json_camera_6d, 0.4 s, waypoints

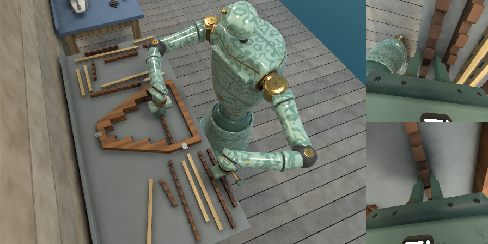R -114 -35 1255, -1 51 86, 93 -31 20, 16. L 176 249 1093, -1 52 86, -93 31 -20, 30. Base. Camera 1080, 1 -52 -86
{"right": {"position": [-0.114, -0.035, 1.255], "rotation": [-0.368, -0.802, 0.471, 0.930, -0.309, 0.200], "gripper": 0.016}, "left": {"position": [0.176, 0.249, 1.093], "rotation": [0.371, 0.797, -0.477, -0.929, 0.311, -0.202], "gripper": 0.030}, "base": [0.000, 0.000, 0.000]}

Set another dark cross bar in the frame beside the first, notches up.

{"right": {"position": [-0.114, -0.034, 1.255], "rotation": [-0.368, -0.800, 0.474, 0.930, -0.308, 0.201], "gripper": 0.032}, "left": {"position": [0.176, 0.249, 1.094], "rotation": [0.371, 0.797, -0.477, -0.929, 0.311, -0.202], "gripper": 0.000}, "base": [0.000, 0.000, -0.001]}
